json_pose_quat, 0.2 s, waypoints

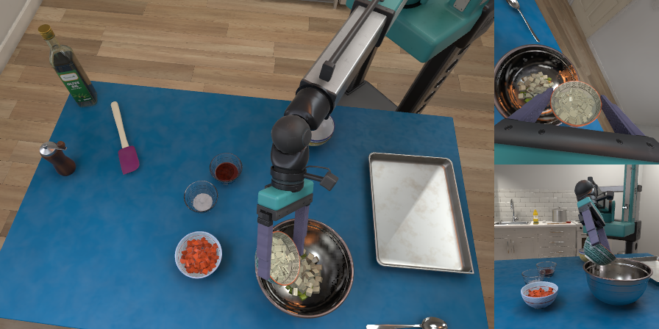R 911 419 1062, 46 54 -70, 83 0 55, 111. Camera 1079 508 1826, -29 -36 -89, -79 62 0
{"arm": {"position": [0.911, 0.419, 1.062], "rotation": [0.005, 0.592, 0.708, 0.385], "gripper": 0.111}}

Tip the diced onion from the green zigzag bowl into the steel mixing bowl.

{"arm": {"position": [0.908, 0.421, 1.060], "rotation": [0.084, 0.565, 0.727, 0.381], "gripper": 0.101}}
